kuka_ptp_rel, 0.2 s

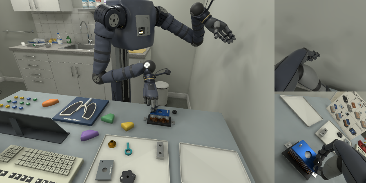R joints -13 10 -26 126 -31 -96 65, 364 -190 85, 1 1 -100, 72 -70 0, 19, tips 16 29 124, 23 63 125, 6 64 125, -10 42 56, -22 42 51. L joints 51 38 -36 134 24 -113 126, 531 184 420, 60 -45 -66, -50 -86 13, 96, tips 15 12 123, 21 -106 124, 4 -106 125, -13 -107 122, -28 -104 102. Torso joints 855. Base. Camera 758 -741 535, -60 65 -46, 73 68 0

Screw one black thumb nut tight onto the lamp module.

R: PTP_REL {A1 3.00, A2 -8.11, A3 1.61, A4 -4.87, A5 -8.77, A6 -9.01, A7 10.12}
R: GRIP(3.7)
R: SET_thumb({thumb_x -0.4, thumb_y -6.7, thumb_z 1.9})
R: SET_index({index_x 1.0, index_y 2.1, index_z 0.4})
R: SET_middle({middle_x 0.3, middle_y 2.8, middle_z 1.4})
L: PTP_REL {A1 0.13, A2 0.03, A3 0.16, A4 0.12, A5 0.20, A6 -0.19, A7 -0.02}
SET_torso({t1 -1.1})
